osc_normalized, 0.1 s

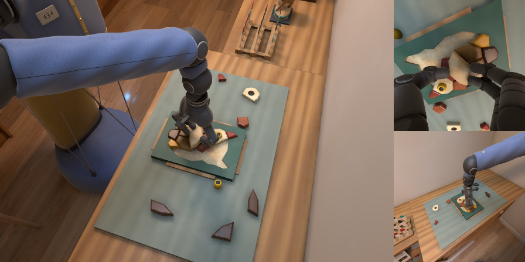R 725 -102 64, -1 0 -100, -97 26 1, 37, tips 0 -31 159, 15 29 160, -15 28 160. Base. Camera 980 -578 893, -26 49 -83, 88 47 0

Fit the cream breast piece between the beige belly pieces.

[-0.001, 0.002, -0.013, 0.000, 0.000, 0.000, 0.71, 0.000, 0.000, 0.000, 0.000, 0.000, 0.000, 0.000, 0.000, 0.000, 0.000, 0.000, 0.000]
